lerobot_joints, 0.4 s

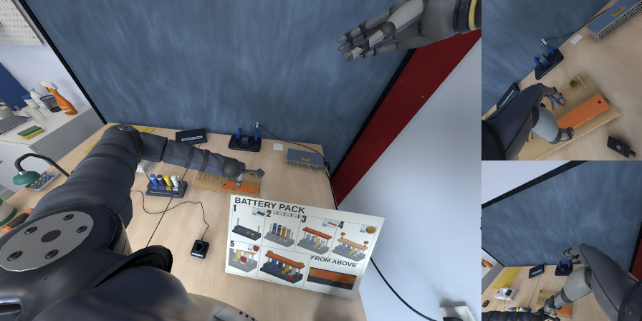R joints 83 12 -29 88 70 -85 68, 561 37 610, -16 80 -57, 98 20 0, 96, tips 15 -12 123, 21 106 124, 4 106 125, -13 107 122, -28 104 102. L joints 73 53 -106 107 29 -64 96, 533 266 74, -1 1 -100, -95 -32 0, 53, tips 15 -13 124, 23 -81 125, 6 -81 125, -10 -40 66, -22 -39 59. Torso joints 713. Base. Head 29 46. Camera 122 38 686, 61 33 -72, 48 -88 0
{"right_j1.pos": 82.6, "right_j2.pos": 12.4, "right_j3.pos": -28.8, "right_j4.pos": 87.7, "right_j5.pos": 70.3, "right_j6.pos": -85.5, "right_j7.pos": 68.3, "right_grip.pos": 100, "right_thumb_x.pos": 14.9, "right_thumb_y.pos": -12.0, "right_thumb_z.pos": 123.1, "right_index_x.pos": 21.1, "right_index_y.pos": 105.6, "right_index_z.pos": 124.2, "right_middle_x.pos": 3.9, "right_middle_y.pos": 106.3, "right_middle_z.pos": 125.3, "right_ring_x.pos": -12.5, "right_ring_y.pos": 106.7, "right_ring_z.pos": 121.6, "right_little_x.pos": -28.1, "right_little_y.pos": 104.4, "right_little_z.pos": 102.2, "left_j1.pos": 72.6, "left_j2.pos": 52.9, "left_j3.pos": -105.7, "left_j4.pos": 106.6, "left_j5.pos": 29.0, "left_j6.pos": -64.1, "left_j7.pos": 96.3, "left_grip.pos": 55, "left_thumb_x.pos": 15.1, "left_thumb_y.pos": -12.7, "left_thumb_z.pos": 124.5, "left_index_x.pos": 23.4, "left_index_y.pos": -80.8, "left_index_z.pos": 125.4, "left_middle_x.pos": 5.8, "left_middle_y.pos": -81.0, "left_middle_z.pos": 125.2, "left_ring_x.pos": -9.6, "left_ring_y.pos": -40.5, "left_ring_z.pos": 66.2, "left_little_x.pos": -21.6, "left_little_y.pos": -39.3, "left_little_z.pos": 59.1, "t1.pos": 713.4, "forward.pos": 0.0, "left.pos": 0.0, "turn_left.pos": 0.0, "pan.pos": 28.5, "tilt.pos": 45.7}

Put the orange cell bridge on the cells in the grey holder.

{"right_j1.pos": 82.6, "right_j2.pos": 12.4, "right_j3.pos": -28.8, "right_j4.pos": 87.7, "right_j5.pos": 70.3, "right_j6.pos": -85.5, "right_j7.pos": 68.2, "right_grip.pos": 100, "right_thumb_x.pos": 14.9, "right_thumb_y.pos": -12.0, "right_thumb_z.pos": 123.1, "right_index_x.pos": 21.1, "right_index_y.pos": 105.6, "right_index_z.pos": 124.3, "right_middle_x.pos": 3.9, "right_middle_y.pos": 106.3, "right_middle_z.pos": 125.3, "right_ring_x.pos": -12.6, "right_ring_y.pos": 106.7, "right_ring_z.pos": 121.6, "right_little_x.pos": -28.1, "right_little_y.pos": 104.3, "right_little_z.pos": 102.2, "left_j1.pos": 72.0, "left_j2.pos": 52.8, "left_j3.pos": -105.5, "left_j4.pos": 106.2, "left_j5.pos": 28.5, "left_j6.pos": -63.4, "left_j7.pos": 96.7, "left_grip.pos": 56, "left_thumb_x.pos": 15.3, "left_thumb_y.pos": -12.4, "left_thumb_z.pos": 124.4, "left_index_x.pos": 23.3, "left_index_y.pos": -80.9, "left_index_z.pos": 125.3, "left_middle_x.pos": 5.8, "left_middle_y.pos": -81.2, "left_middle_z.pos": 125.1, "left_ring_x.pos": -9.6, "left_ring_y.pos": -40.6, "left_ring_z.pos": 66.3, "left_little_x.pos": -21.4, "left_little_y.pos": -39.3, "left_little_z.pos": 59.2, "t1.pos": 713.4, "forward.pos": 0.0, "left.pos": 0.0, "turn_left.pos": 0.0, "pan.pos": 28.5, "tilt.pos": 45.7}
